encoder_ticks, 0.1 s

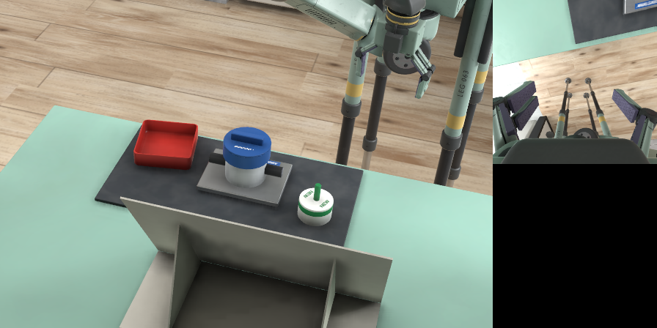R joints 63 115 -47 122 -44 107 -104, 495 50 183, 0 0 -100, 0 -100 0, 120. Torso joints 553. Camera 1892 395 1114, -70 -33 -64, -46 89 4
2767,3356,1514,3436,1547,3271,868,120,553

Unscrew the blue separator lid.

2767,3356,1514,3436,1547,3271,868,120,553
